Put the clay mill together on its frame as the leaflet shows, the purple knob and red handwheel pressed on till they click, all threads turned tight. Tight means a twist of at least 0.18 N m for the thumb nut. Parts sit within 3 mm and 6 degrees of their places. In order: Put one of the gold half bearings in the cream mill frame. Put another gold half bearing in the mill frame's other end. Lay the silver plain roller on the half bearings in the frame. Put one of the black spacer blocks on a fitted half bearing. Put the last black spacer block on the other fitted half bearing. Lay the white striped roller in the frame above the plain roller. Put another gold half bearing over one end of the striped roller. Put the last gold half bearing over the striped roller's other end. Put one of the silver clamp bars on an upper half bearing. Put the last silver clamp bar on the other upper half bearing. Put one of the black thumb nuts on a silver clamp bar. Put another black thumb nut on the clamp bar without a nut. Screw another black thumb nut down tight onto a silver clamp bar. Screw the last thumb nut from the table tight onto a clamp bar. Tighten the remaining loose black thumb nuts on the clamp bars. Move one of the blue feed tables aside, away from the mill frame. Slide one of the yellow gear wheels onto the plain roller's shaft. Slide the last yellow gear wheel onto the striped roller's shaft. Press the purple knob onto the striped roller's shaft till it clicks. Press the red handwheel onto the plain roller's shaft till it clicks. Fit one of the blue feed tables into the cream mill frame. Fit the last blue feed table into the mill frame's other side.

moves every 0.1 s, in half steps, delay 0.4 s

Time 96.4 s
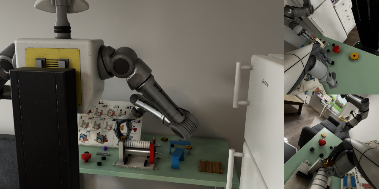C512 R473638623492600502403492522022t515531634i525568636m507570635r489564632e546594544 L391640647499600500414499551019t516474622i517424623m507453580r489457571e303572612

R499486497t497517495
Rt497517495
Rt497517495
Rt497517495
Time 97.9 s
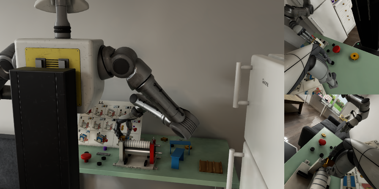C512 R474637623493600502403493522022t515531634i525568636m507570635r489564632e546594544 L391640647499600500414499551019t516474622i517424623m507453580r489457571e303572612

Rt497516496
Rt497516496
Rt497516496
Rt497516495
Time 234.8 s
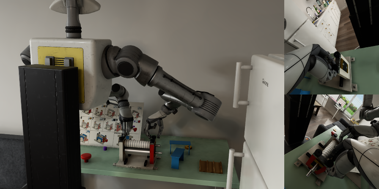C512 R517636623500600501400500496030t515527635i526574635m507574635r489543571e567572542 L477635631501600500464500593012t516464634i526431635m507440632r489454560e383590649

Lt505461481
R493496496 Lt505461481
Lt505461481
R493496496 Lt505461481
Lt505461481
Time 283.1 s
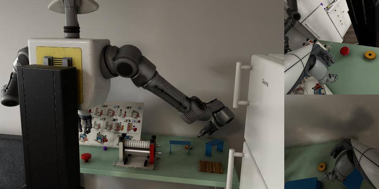C512 R589645657436575517541516590057t513514634i526588636m507587635r489543571e556582561 L414640650500600501426500568035t514475634i526423636m506423635r489457571e319583633

R478512511506474476500 L499498497
R478512511506476476500e497498514
R476512510504474475500e496498512
R478512511504474475500
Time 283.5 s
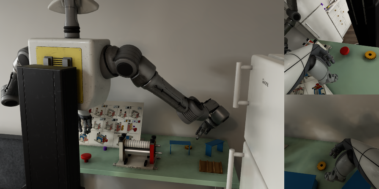C512 R585649659448585508525506597057t513514634i526588636m507587635r489543571e554582564 L414640651500600501426500568035t514475634i526423636m506423635r489457571e319583633

R476512510506474476500
R476512510506476476500
R476512510506476476500
R476512510506474476500
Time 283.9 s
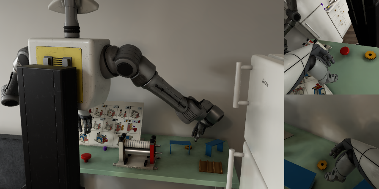C512 R581653662465594503504499600057t513514634i526588636m507587635r489543571e553583566 L414640650500600501426500568035t514475634i526423636m506423635r489457571e319583633

R477514508504474475500
R479514509504476475500
R480518507504480480500
R486520506503484486500
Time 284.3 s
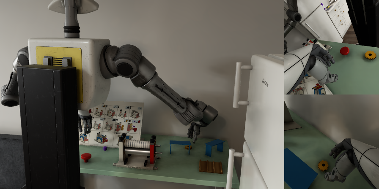C512 R578656665480598502487495599057t513514634i526588636m507587635r489543571e551585566 L414640650500600501426500568035t514475634i526423636m506423635r489457571e319583633

R490524501502490492500
R496524500502496496500
R498518499
hold
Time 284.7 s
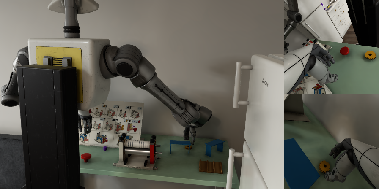C512 R574660667496600503470496595057t513514634i526588636m507587635r489543571e549586567 L414640651500600501426500568035t514475634i526423636m506423635r489457571e319583633

hold
hold
hold
hold
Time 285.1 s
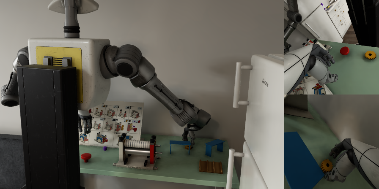C512 R574665667498600504467496594057t513514634i526588636m507587635r489543571e547587569 L414640651500600501426500568035t514475634i526423636m506423635r489457571e319583633

hold
R499496497
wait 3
R497510496t500503500i500497500m500497500
R497520496501500498500t501507500i500494500m500494500
R497522496t502510500i500491500m500491500
R499516497t502511501i500490500m500490500
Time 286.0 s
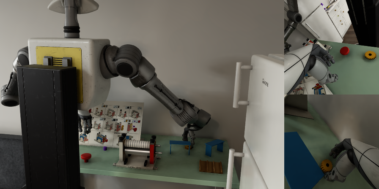C512 R574665667498600504467496594057t513514634i526588636m507587635r489543571e547587569 L414640651500600501426500568035t514475634i526423636m506423635r489457571e319583633

Rt501506501i500496500m500497500
R497502496t500506499i500496499m500497499r500500499
R497504496t501516495i499492498m499493497r500500497
Rt502526492i498487497m499487496r500500497
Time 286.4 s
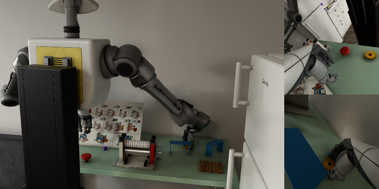C512 R574668667499600504467496594044t514521634i526582636m507581635r489543571e546588571 L414640651500600501426500568035t514475634i526423636m506423635r489457571e319583633

Rt502526492i498487497r500500497
Rt502526492i499485496m500487496r500500497
R496498498t502527492r500500497
R496480495t502527492r500500497
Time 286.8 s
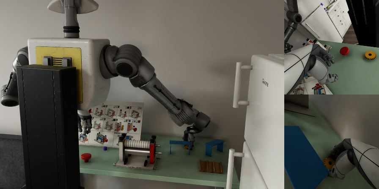C512 R574669667499600504467496594034t515526634i526576635m507576634r489543569e546588571 L414640650500600501426500568035t514475634i526423636m506423635r489457571e319583633

R498454492499502502500t501524493i498488497m500490497r500501497
R499428481499504506500t501519495i498490498m500492498r500501497
R498412470499506511500t501522494i498489498m499491497r500501497
R498404462500508513500t501524493i498487497m499489496r500501498
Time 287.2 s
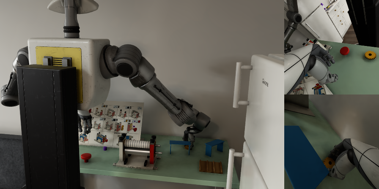C512 R574669667499600504467496594032t515526634i526575635m507575635r489543565e546588570 L414640651500600501426500568035t514475634i526423636m506423635r489457571e319583633

R498402458498510517500t502527492i498485497m499487496r500501499
R497412446498514521500t502527492i498485496m500488496r500502499
R496428436497516526500t502527492
R497458426497518530500t502527492
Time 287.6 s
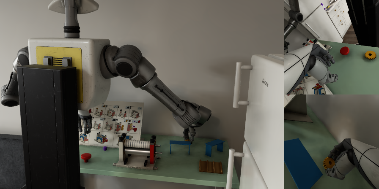C512 R573653663495600503470495595033t515526634i526576635m507575635r489545561e553587557 L414640650500600501426500568035t514475634i526423636m506423635r489457571e319583633

R497482421496518532500t501527491
R496500418496520532500t501527491i499486496
R496508418496520532500t501527491
R497518421495518531500t501527492
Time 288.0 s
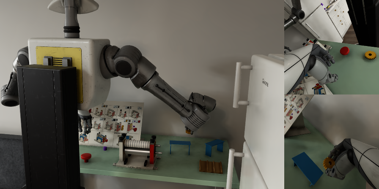C512 R572638653483598503480494598032t515526634i525575635m507575635r489547560e558585546 L414640651500600500426500568035t514475634i526423636m506423635r489457571e319583633

R496524427496518529500t501527492
R495528438497516523500t501527492
R495524454498510517500t501524493i498488497m500490497
R497512476499504511500t500519495i498490498m500492498
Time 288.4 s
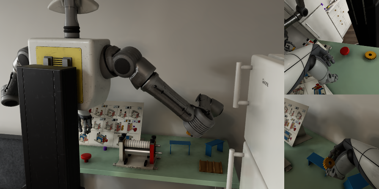C512 R571636636462592505496493600032t515527634i526575635m507575635r489547560e557586529 L414640650500600501426500568035t514475634i526423636m506423635r489457571e319583633

R498502492t500519495
Rt500519495
R498498499t500519495
Rt500519495 B500500501
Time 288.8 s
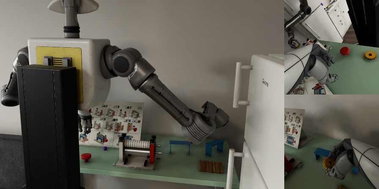C512 R570642623446584508509496600032t515526634i526575635m507575635r489547560e554589518 L414640650500600501426500568035t514475634i526423636m506423635r489457571e320583633

R499498497t500519495 B496500509
Rt500519495 B489500523
Rt500519495 L496498495500500500500 B482500539
Rt500518495 B477500552
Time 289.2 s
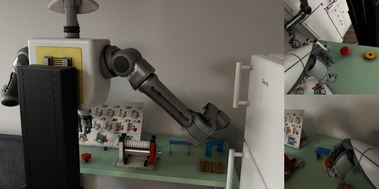C512 R570642623445583508509496600033t515526634i526576636m507575635r489547560e554589518 L414640651500600501426500568035t514475634i526423636m506423635r489457571e320583633

Rt500518495 B472500562
Rt500518495 B469499568
Rt500518495 B468499569
Rt500518495 B470499567
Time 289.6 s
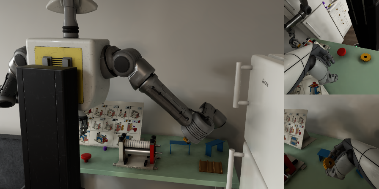C512 R561642630445583503500496600033t515526634i526576636m507575635r489547560e553588526 L403640645500600500421500561035t514475634i526423636m506423635r489457571e307583615

Rt499518495 B474499560
Rt499518495 B478500549
Rt499518495 B484500535
R500500500500502500500t499518495 B492500519
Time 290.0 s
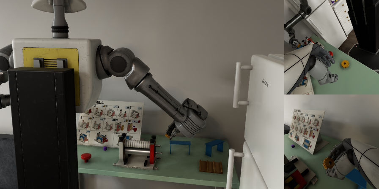C512 R538642642445583494483496598033t515526634i526576636m507575635r489547560e550588537 L380640628500600500411500546035t514475634i526423636m506423635r489457571e293583587

Rt499519495
Rt499519495
Rt499518495
Rt499518495
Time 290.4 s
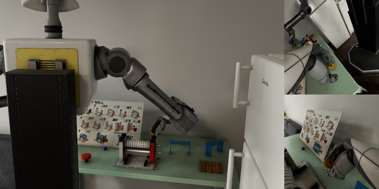C512 R518642649447583486468496595033t515526634i526576636m507575635r489547560e545589547 L364640612500600501406500533035t514475634i526423636m506423635r489457571e284583559

Rt499518495
Rt499518495
Rt499518495
Rt499518495
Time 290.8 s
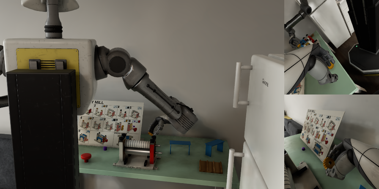C512 R517642650447583485468496595033t515526634i526576636m507575635r489547560e545589548 L363640612500600500405500532035t514475634i526423636m506423635r489457571e284583557

Rt499519495
Rt499519495
R504498493498502504500t499518495
R509498487495506509500t499518495
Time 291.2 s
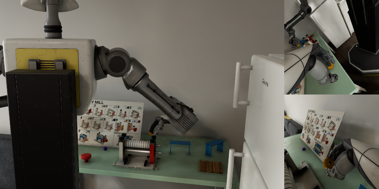C512 R517642649447583485468496595033t515526633i526576636m507575635r489547560e545589548 L363640611500600501405500532035t514475634i526423636m506423635r489457571e284583557

R517500482492512514500t499518495
R522502476490516519500t499518495
R525502470486518522500t499518495
R528502470485518524500t499518495
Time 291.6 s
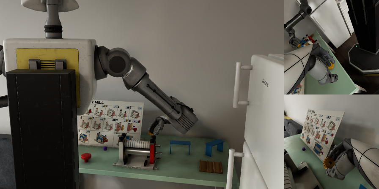C512 R517642649446583485469496595033t515526633i526576636m507575635r489547560e545589547 L363640612500600500405500532035t514475634i526423636m506423635r489457571e284583557

R529502468486518526500t499518495
R529504468486520526500t499518496
R529504468484520525500t499518496
R525506466484520525500t499518495
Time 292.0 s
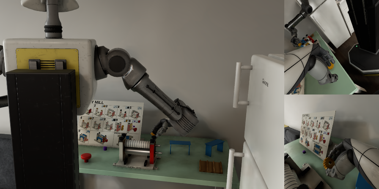C512 R521642645434574486479501598033t515526633i526576635m507575635r489547560e545589543 L363640612500600500405500532035t514475634i526423636m506423635r489457571e284583557

R522512464484518525500t499519495
R520518459484518525500t499519495
R518522458485520524500t499519495
R517526455485520524500t499519495
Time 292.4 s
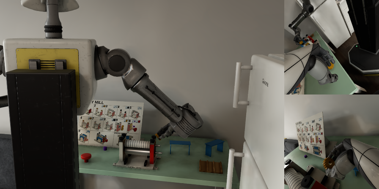C512 R527643638419558489493509599033t515526634i526575635m507575635r489547560e545590538 L363640612500600500405500532035t514475634i526423636m506423635r489457571e284583557

R517526455486520526500t499519495
R515526456486520526500t499519495
R516526454484518525500t499519495
R516524454485518524500t499519495
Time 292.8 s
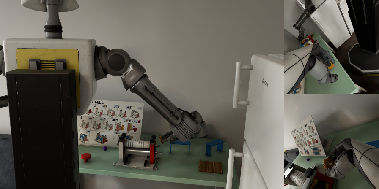C512 R531646631409541496505521598033t515526634i526575635m507575635r489547560e544592532 L363640612500600500405500532035t514475634i526423636m506423635r489457571e284583557

R515524456485518524500t498519495
R515524456485520524500t498519495
R509522462488518523500t498519495
R498518470491512518500t498519495
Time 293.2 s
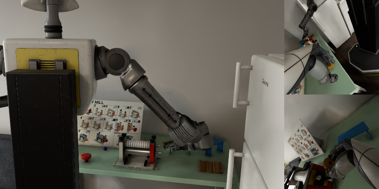C512 R535652621402520508514535592033t515526634i526575635m507575635r489547560e541595525 L363640612500600500405500532035t514475634i526423636m506423635r489457571e284583557

R486510483494508511500t498519495
R476504494t498519495
R478500499t498519495
R488498501500500500500t498519495
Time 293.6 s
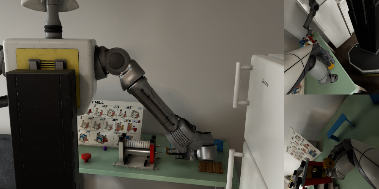C512 R538656613402505520519547586033t515526634i526575635m507575635r489547560e538597521 L363640612500600500405500532035t514475634i526423636m506423635r489457571e284583557

Rt498519495
Rt498519495
Rt498519495
Rt498519495
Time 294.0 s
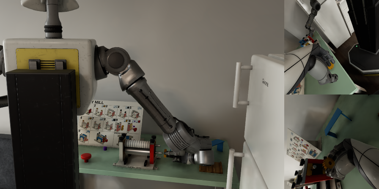C512 R535658612402502522520550585033t515526634i526575635m507575635r489547560e536598518 L363640612500600500405500532035t514475634i526423636m506423635r489457571e284583557

R496498495499502497500t498519495m500492497
R493498496499504497500t498519495
R490498497t498519495
R489498499t498519495
R489498499t498519495
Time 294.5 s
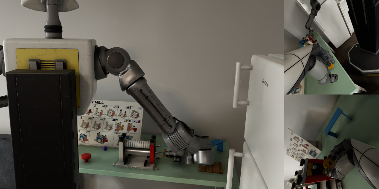C512 R534658612403503523521550584033t515526634i526575635m507575635r489547560e536598517 L363640612500600500405500532035t514475634i526423636m506423635r489457571e284583557

R490498501t498519495
R490498501t498519495e504496500
Rt498519495e504496500
R496498498t498519495
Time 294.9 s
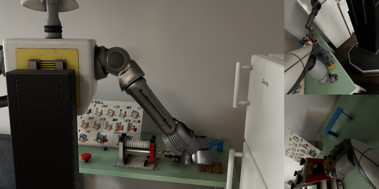C512 R532658612403503524522550584033t515526634i526575635m507575635r489547560e535598516 L363640612500600500405500532035t514475634i526423636m506423635r489457571e284583557

Rt498519495
Rt498519495
Rt498519495
R489496499t498519495
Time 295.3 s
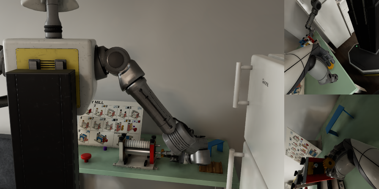C512 R531658612403503524522550584033t515526634i526575635m507575635r489547560e536598515 L363640612500600500405500532035t514475634i526423636m506423635r489457571e284583557

R476496503t498519495
R469498504t498518495
R471498503501498498500t498521495i499488497m499491497
R477498501t498518495i499490497m499492497
R484498500t498518495
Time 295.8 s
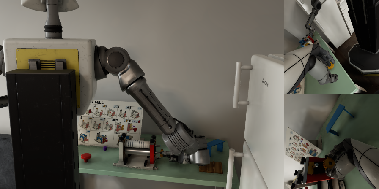C512 R529658613403503524522550584033t515526634i526575635m507575635r489547560e535598514 L363640612500600500405500532035t514475634i526423636m506423635r489457571e284583557

R489498499t498518495
Rt498518496
Rt498518496
Rt498518496
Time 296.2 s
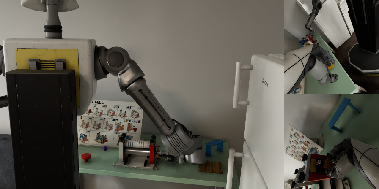C512 R524658613403504523522549584033t515526634i526575635m507575635r489547560e534599513 L363640612500600500405500532035t514475634i526423636m506423635r489457571e284583557

Rt498518496m500493498
Rt499509498i499496499m500497499 L488500498
Rt500500499i500501500m499500500 L470500497
Rt500499500m500501500 L448500495
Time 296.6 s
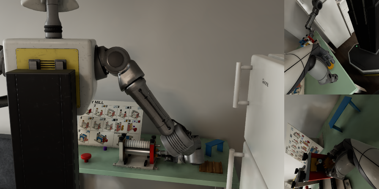C512 R523658613403504523522549584033t514526634i526575635m507574635r489547560e533599513 L363640612500600500405500532035t514475634i526423636m506423635r489457571e284583557

L433500494
Rt500499500i500501500m500501500 L432500495
Rt500499500i500502500m500501500 L445500497
R501498498t499495500i500505500m500506500r500499501 L465500497
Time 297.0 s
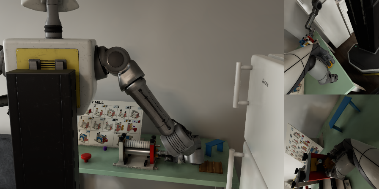C512 R523658613403504523522549584036t514524634i526576635m506575635r489547560e533599513 L359640611500600500405500532035t514475634i526423636m506423635r489457571e282581556

R503498499t499492500i500508500m500509500r500498505
R511498497t499492500i500508500m500509500r500497507 L496498498
R522498493r500498507
R534494491r500499505
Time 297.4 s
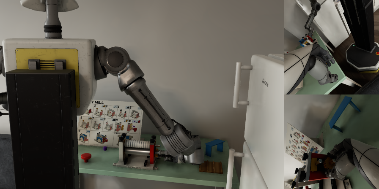C512 R523657613403504523522549584041t514522634i526579635m506579635r489547560e534599513 L346640611500600501405500532035t514475634i526423636m506423635r489457571e276575551

R544488490501498498500r500500504
R534462491506494494500
R514426496512486491500
R495402497516482488500
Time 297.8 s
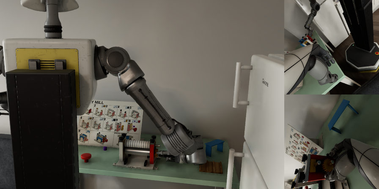C512 R527657613403504523522549584056t513514634i526587635m506587635r489544568e534598513 L345640611500600500405500532035t514475634i526423636m506423635r489457571e276575551

R484394500517480486500e534458471
R477392501517480486500e536456476
R474392502517480486500
R473392504518480487500
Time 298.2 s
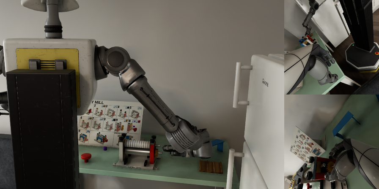C512 R532647612402508517518543588057t513514634i526587635m506588635r489544571e539594512 L346640611500600500405500532035t514475634i526423636m506423635r489457571e276575551

R471396503518480487500
R455410503519478485500
R432436504519476485500
R412462507520476484500
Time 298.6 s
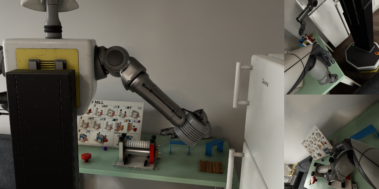C512 R527622612402519502508529595057t513514634i526587635m506588635r489544571e547583506 L346640611500600500405500532035t514475634i526423636m506423635r489457571e276575551

R400482508520476484500
R392494506520476484500e498510524
R392496506520476484500
R393494504521476482500
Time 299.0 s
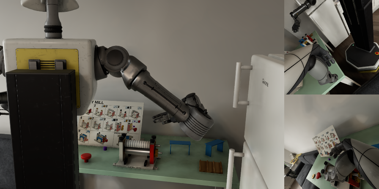C512 R516609612405530491496517598057t513514634i526587635m506588635r489544571e550579506 L346640611500600500405500532035t514475634i526423636m506423635r489457571e276575551

R393494504521476482500
R419496502516484488500
R463496501507494495500
hold
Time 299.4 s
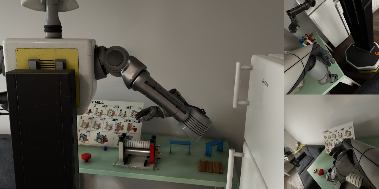C512 R491608614414546478477502597057t513514634i526587635m506588635r489544571e550582513 L345640611500600500405500532035t514475634i526423636m506423635r489457571e276574551

hold
hold
hold
hold
